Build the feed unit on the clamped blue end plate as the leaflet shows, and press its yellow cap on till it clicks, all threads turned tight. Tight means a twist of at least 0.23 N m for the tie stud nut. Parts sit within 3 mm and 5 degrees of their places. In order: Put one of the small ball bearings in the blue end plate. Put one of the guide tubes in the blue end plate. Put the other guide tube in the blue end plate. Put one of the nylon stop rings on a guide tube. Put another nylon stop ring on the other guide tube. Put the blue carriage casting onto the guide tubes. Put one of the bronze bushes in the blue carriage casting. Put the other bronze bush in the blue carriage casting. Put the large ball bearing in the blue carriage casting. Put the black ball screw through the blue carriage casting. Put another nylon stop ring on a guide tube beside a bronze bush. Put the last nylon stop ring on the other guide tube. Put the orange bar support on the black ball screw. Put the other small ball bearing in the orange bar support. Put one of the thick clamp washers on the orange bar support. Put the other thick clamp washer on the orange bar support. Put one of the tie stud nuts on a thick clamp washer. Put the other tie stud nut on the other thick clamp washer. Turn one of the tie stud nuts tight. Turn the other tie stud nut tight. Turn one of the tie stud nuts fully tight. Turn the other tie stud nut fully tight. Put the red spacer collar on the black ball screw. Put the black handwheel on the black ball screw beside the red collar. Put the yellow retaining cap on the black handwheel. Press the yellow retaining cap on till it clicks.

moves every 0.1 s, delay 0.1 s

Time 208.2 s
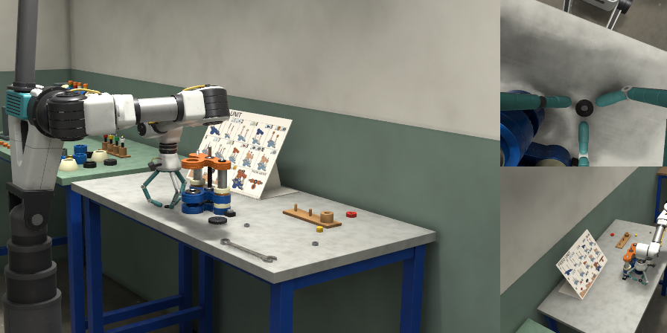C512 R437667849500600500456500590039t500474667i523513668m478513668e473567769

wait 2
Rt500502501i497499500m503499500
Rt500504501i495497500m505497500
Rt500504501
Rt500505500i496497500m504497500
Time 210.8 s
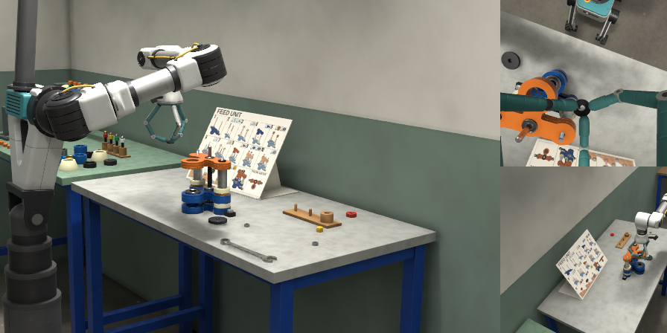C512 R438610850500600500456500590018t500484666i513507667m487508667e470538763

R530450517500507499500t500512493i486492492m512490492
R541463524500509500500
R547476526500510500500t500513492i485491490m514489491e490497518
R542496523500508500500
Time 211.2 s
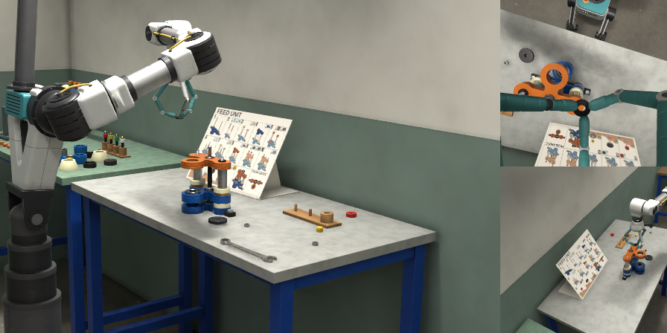C512 R447593854500600500462500593018t500484666i513507667m487508666e466531765

R532517517500506499500t500514491i483490489m515488490
R518539510
R508554505500502499500t500515491i482490489m516487490e510526503
R501559502t500516490i481489488m517487489e511527499
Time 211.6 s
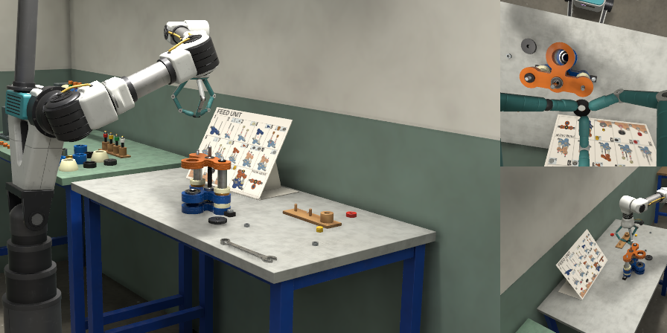C512 R459596861499600500469500595018t500484666i513507667m487508666e465534770

R498556500
R498545500
R498531500
R498516500
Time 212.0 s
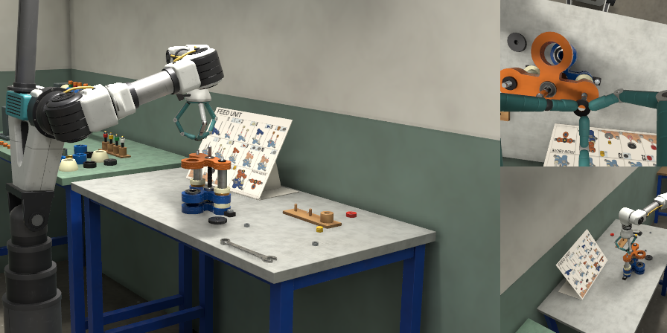C512 R460615861500600500470500596018t500484666i513507667m488508667e468543770

hold
hold
R499500500
hold
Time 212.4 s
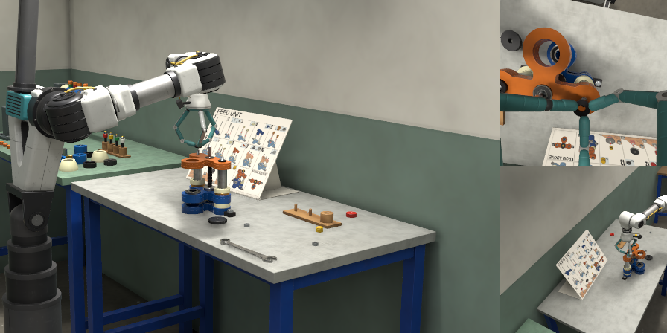C512 R460619861500600500470500596018t500484666i513507667m488508667e469545770

hold
R497502501m516486488
R496505502
R496508502
R497510502
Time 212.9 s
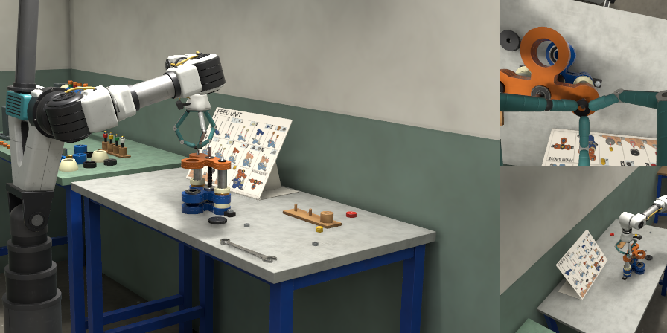C512 R460620862500600500470500596018t500484666i513507667m487508666e469545770

R498511501
R498510500
R498507500
hold
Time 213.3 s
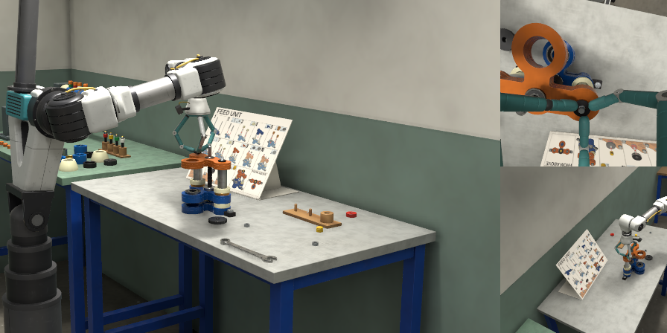C512 R459624862500600500470500596018t500484666i513507667m487508666e470548771

hold
hold
Rt500512493i485491491m512489492
R499500500t500504498i495497498m505496498
R499499500t500499500i500500501m500500501
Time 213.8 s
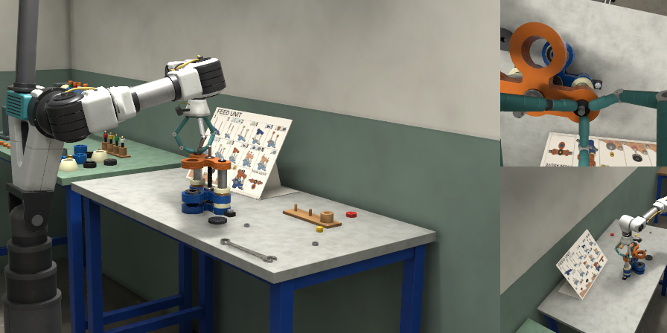C512 R459625862500600500470500596018t500484666i513507667m487508667e470548771

R499497500t500499500i501501500m499501500
R500487497500498500500t500498500i502501500m498501500e499493498
R503476492500496500500t500496501i504503500m496502500
R511465480500491500500t500492501i508505500m492504500
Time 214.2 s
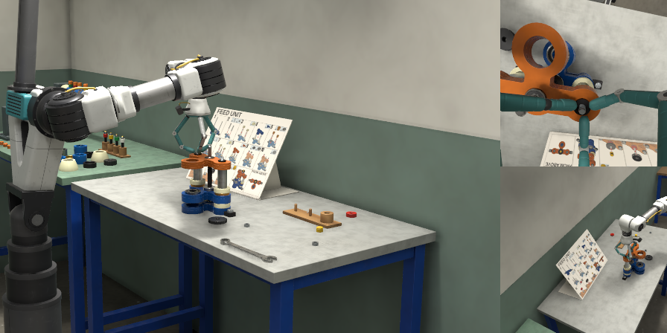C512 R460623862500600500469500595021t500482666i515508667m486509667e470548770

R518463468500485500500t500494501
R526471458500480500500
R529482452500477500500m498501500e516498453
R530496449500476500500e518504451
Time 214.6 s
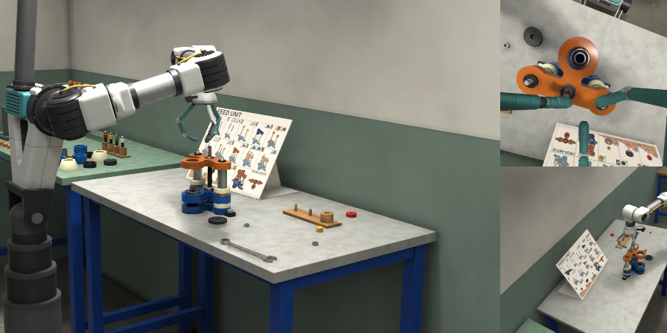C512 R465613853500600500456500590037t500475667i522513667m479512667e473543761

R531505449499476500500e515508451
R531510449499476500500
R530514449499476499500
R530518449500476499500
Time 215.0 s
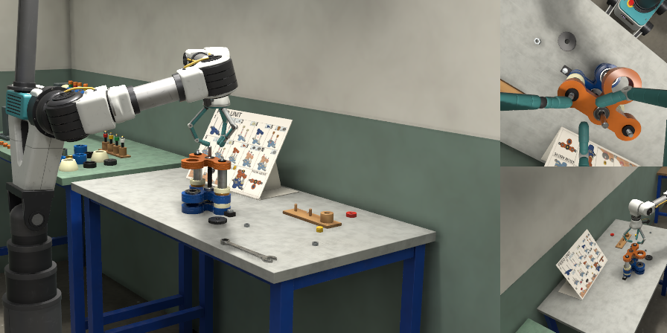C512 R477614834499600500431499572037t500475667i522513667m478513667e478545744

R530523450500476500500e508521451
R530529451500477500500e505520451
R528536453499478500500
R524545458499480499500
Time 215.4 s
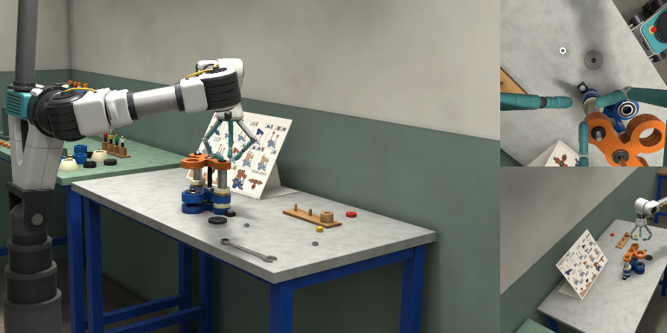C512 R488622817499600501414499550037t500475667i522513667m478513667e481551727

R521552464499482499500
R518558469500485500500
R517559472500486500500
R515557474500488500500e499526480
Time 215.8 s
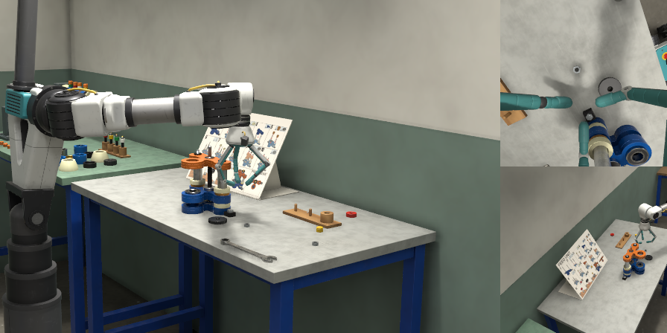C512 R496640805499600500405499532037t500475667i522513667m478513667e482560715

R513553477500489499500e498521482
R510542482500492499500
R506529488500494499500
R502515494
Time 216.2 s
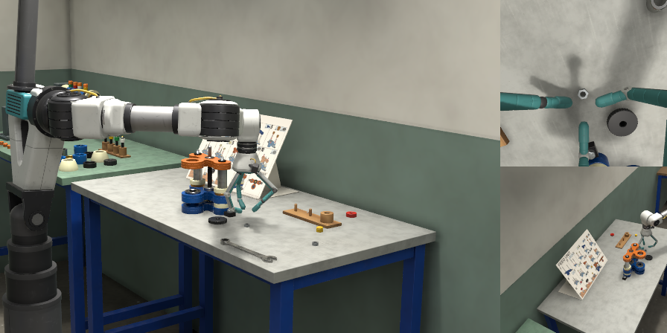C512 R500657797500600500402500520037t500475667i522513667m478513667e481568709

R500506498
R499501500
hold
hold
R499501500500495500500
